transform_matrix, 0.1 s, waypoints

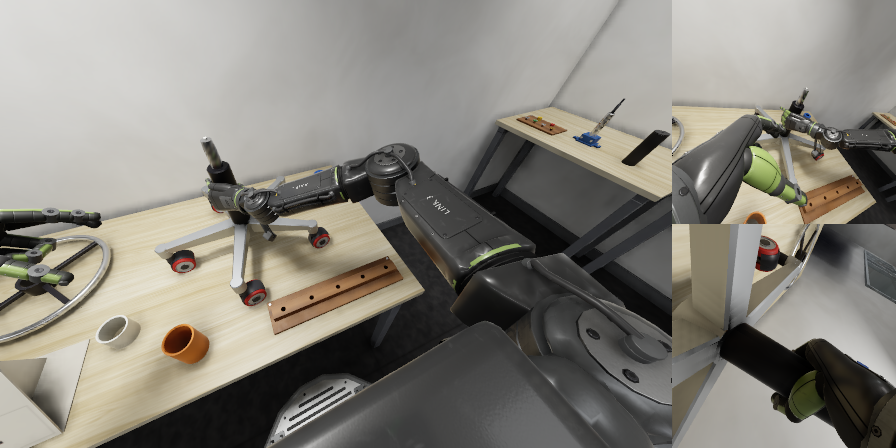R 695 30 205, 96 -17 -24, 15 98 -10, 15, tips 14 24 123, 21 62 125, 5 45 120, -12 48 119, -29 90 109. L 418 222 373, -7 -82 -57, -100 7 2, 94, tips 15 7 125, 24 -101 126, 6 -103 125, -10 -40 66, -21 -39 60. Base. Head -25 48. Camera 93 -31 628, 61 -28 -74, -42 -91 0
right matrix: -0.249 0.148 0.957 0.695 -0.060 0.984 -0.168 0.030 -0.967 -0.100 -0.236 0.205; gripper: 0.015; thumb: 0.014 0.024 0.123; index: 0.021 0.062 0.125; middle: 0.005 0.045 0.120; ring: -0.012 0.048 0.119; little: -0.029 0.090 0.109
left matrix: -0.024 -0.997 -0.069 0.418 -0.568 0.070 -0.820 0.222 0.823 0.020 -0.568 0.373; gripper: 0.094; thumb: 0.015 0.007 0.125; index: 0.024 -0.101 0.126; middle: 0.006 -0.103 0.125; ring: -0.010 -0.040 0.066; little: -0.021 -0.039 0.060
base: 0.000 0.000 0.000
head: -0.436 0.837

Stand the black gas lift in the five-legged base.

right matrix: -0.263 0.146 0.954 0.695 -0.067 0.983 -0.169 0.029 -0.962 -0.108 -0.249 0.200; gripper: 0.027; thumb: 0.014 0.014 0.123; index: 0.021 0.074 0.125; middle: 0.006 0.061 0.122; ring: -0.012 0.068 0.120; little: -0.029 0.098 0.105
left matrix: -0.034 -0.993 -0.116 0.404 -0.570 0.115 -0.814 0.217 0.821 0.038 -0.570 0.323; gripper: 0.095; thumb: 0.015 0.008 0.124; index: 0.024 -0.102 0.125; middle: 0.006 -0.102 0.125; ring: -0.009 -0.040 0.066; little: -0.021 -0.039 0.061
base: 0.001 0.000 0.000
head: -0.418 0.834
